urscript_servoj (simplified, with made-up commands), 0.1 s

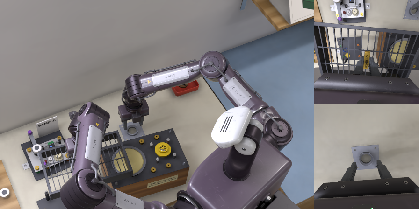R joints 101 10 -126 71 -60 21 -3, 569 -85 53, -1 0 -100, -41 -91 0, 55. L joints 139 36 -134 105 -69 33 -54, 485 216 245, 0 0 -100, -41 -91 0, 14. Torso joints 818. Base. Camera -234 713 1802, 38 -44 -82, -69 -72 7
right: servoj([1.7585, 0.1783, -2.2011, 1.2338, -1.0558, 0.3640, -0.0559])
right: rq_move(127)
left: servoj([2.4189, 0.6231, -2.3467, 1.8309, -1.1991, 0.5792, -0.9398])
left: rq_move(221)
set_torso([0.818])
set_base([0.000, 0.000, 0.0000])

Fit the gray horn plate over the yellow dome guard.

right: servoj([1.7524, 0.1786, -2.2015, 1.2355, -1.0504, 0.3561, -0.0531])
left: servoj([2.4211, 0.6229, -2.3461, 1.8308, -1.2011, 0.5813, -0.9407])
left: rq_move(255)
set_base([0.000, 0.000, 0.0003])
